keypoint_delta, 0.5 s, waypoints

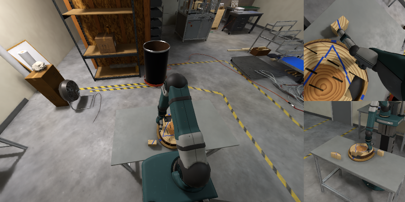R 117 867 468, 60 80 -1, -80 60 1, 0, tips 111 58 53, 22 52 76, 5 52 79. Base. Camera 976, 0 76 65, 100 0 0

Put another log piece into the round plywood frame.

R410507425500499498500499498t501500499i500500500m500500500 B500500500
